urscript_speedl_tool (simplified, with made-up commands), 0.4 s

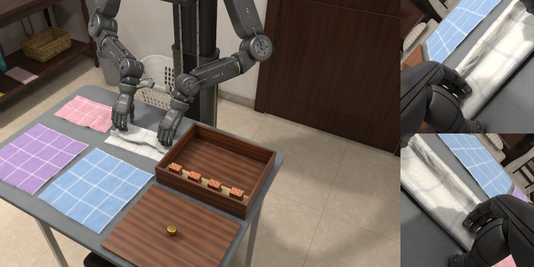R -266 835 999, -1 100 -2, -30 -2 -95, 42, tips 12 12 105, 18 66 105, 3 67 105, -10 67 102, -23 68 92. L -114 835 923, -1 100 -2, 58 2 81, 41, tips 12 -12 105, 17 -66 105, 3 -66 105, -10 -67 102, -23 -68 92. Base. Camera 848, 0 66 75, 100 0 0

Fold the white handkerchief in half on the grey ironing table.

right: speedl(in_tool([0.000, -0.001, -0.001, 0.00, 0.00, 0.00]), a=5)
right: rq_move(194)
right: set_thumb([-0.002, 0.011, -0.002])
right: set_index([-0.001, -0.021, 0.000])
right: set_middle([-0.002, -0.018, 0.000])
right: set_ring([0.000, -0.022, 0.000])
right: set_little([0.001, -0.022, 0.000])
left: speedl(in_tool([0.000, 0.000, 0.000, 0.00, 0.00, 0.00]), a=5)
left: rq_move(193)
left: set_thumb([-0.001, -0.013, 0.000])
left: set_index([0.000, 0.019, 0.000])
left: set_middle([0.001, 0.022, 0.001])
left: set_ring([-0.001, 0.020, -0.001])
left: set_little([0.001, 0.024, -0.001])
set_base([0.000, 0.000, 0.000])
